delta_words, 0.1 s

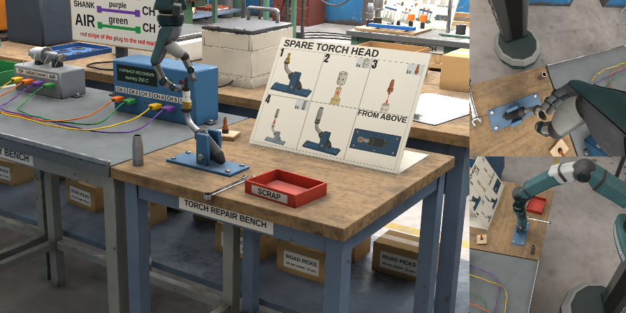R -117 385 1803, 60 80 -8, -79 60 10, 25, tips 15 27 124, 24 67 125, 7 66 125. Base. Camera 582, 0 30 95, 100 -1 0

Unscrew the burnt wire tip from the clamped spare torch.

R right 1 away 1 cw 29 open 1t500500500i500500500m500500500 B500500500
